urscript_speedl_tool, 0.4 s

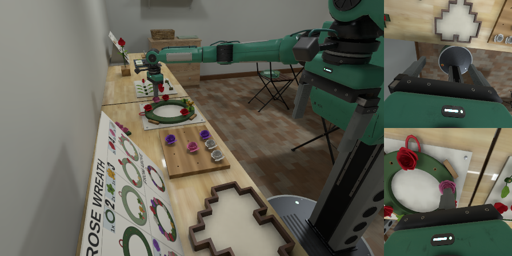R -200 443 1120, -1 100 0, -57 -1 82, 0. L 239 195 337, 0 100 0, -22 0 98, 110. Camera 520, 0 51 86, 100 -1 0

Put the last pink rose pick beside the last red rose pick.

speedl(in_tool([0.022, -0.116, -0.100, 0.01, -0.01, 0.02]), a=5) # right
rq_move(162) # right
speedl(in_tool([0.001, 0.004, 0.000, 0.00, 0.00, 0.00]), a=5) # left
rq_move(0) # left
